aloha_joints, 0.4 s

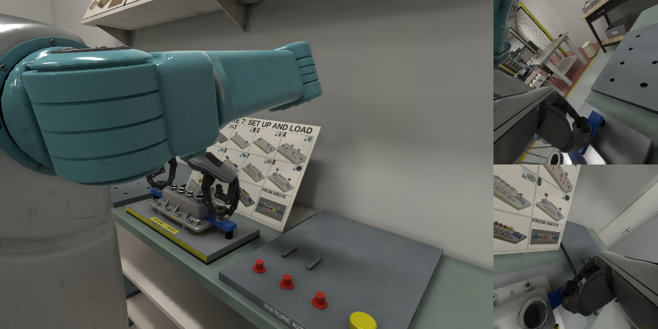R joints 108 10 -110 107 86 -105 166, 425 -99 84, 1 0 -100, 31 -95 0, 18, tips 15 25 125, 15 70 125, 7 45 62. L joints 101 13 -107 66 113 -112 -159, 477 151 86, -1 0 -100, 85 -52 -1, 18, tips 15 -23 124, 15 -68 125, 6 -45 63. Torso joints 292. Base. Camera -76 -456 355, 84 49 -25, 51 -86 4
[1.767, 0.222, -1.868, 1.156, 1.973, -1.947, -2.770, 0.19, 0.015, -0.023, 0.124, 0.015, -0.068, 0.125, 0.006, -0.045, 0.063, 1.887, 0.183, -1.926, 1.870, 1.493, -1.838, 2.904, 0.18, 0.015, 0.025, 0.125, 0.015, 0.070, 0.125, 0.007, 0.045, 0.062, 0.292, 0.000, 0.000, 0.000]

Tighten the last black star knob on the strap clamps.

[1.769, 0.221, -1.869, 1.163, 1.967, -1.948, -2.778, 0.19, 0.015, -0.022, 0.124, 0.015, -0.069, 0.125, 0.006, -0.045, 0.063, 1.882, 0.173, -1.926, 1.851, 1.504, -1.846, 2.910, 0.18, 0.015, 0.024, 0.125, 0.015, 0.071, 0.125, 0.007, 0.045, 0.062, 0.292, 0.000, 0.000, 0.000]
